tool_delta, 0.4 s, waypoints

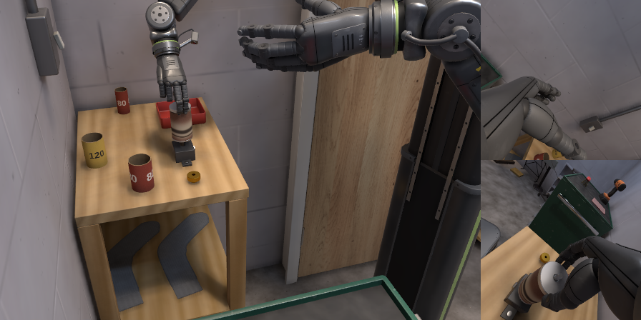R -143 469 976, 1 100 -1, 29 -1 -96, 48, tips 12 7 105, 20 68 106, 5 68 105, -8 34 56, -18 33 50. L 43 149 560, -67 -2 74, 72 -28 64, 81, tips 13 10 103, 18 -89 104, 3 -89 105, -11 -90 102, -24 -88 86. Base. Camera 1474, 0 54 84, 100 0 0

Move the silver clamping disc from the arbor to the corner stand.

R500500500500500500482t501515499i499494499m500491498r500500497l501500497 L500500500500500500500 B500500500
